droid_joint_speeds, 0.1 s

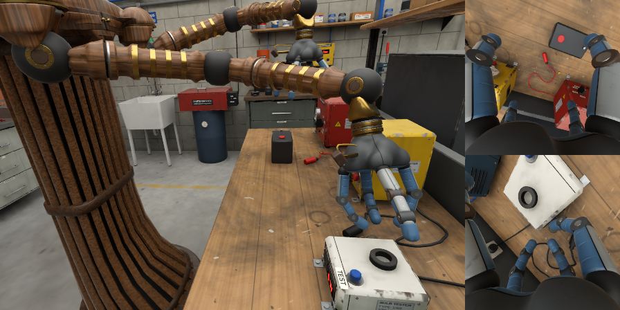R joints -34 83 94 70 -99 -64 -121, 870 -344 101, 14 -38 -91, 6 93 -37, 150, tips 0 -140 159, 33 0 179, 0 30 179, -33 0 179. L joints 37 107 -95 89 109 -82 24, 754 158 297, 2 -7 -100, -89 44 -5, 195, tips 0 110 179, 110 0 179, 0 -110 179, -110 0 179. Torso joints 371. Camera 653 -813 442, -17 91 -38, 98 16 -6

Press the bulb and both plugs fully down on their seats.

[-0.06, -0.09, 0.03, 0.02, 0.06, 0.04, 0.04, 0.23, 0.000, 0.000, 0.000, 0.000, 0.000, 0.000, 0.000, 0.000, 0.000, 0.000, 0.000, 0.000, 0.00, 0.00, 0.00, 0.00, 0.00, 0.00, 0.00, 0.00, 0.000, 0.000, 0.000, 0.000, 0.000, 0.000, 0.000, 0.000, 0.000, 0.000, 0.000, 0.000, 0.000]
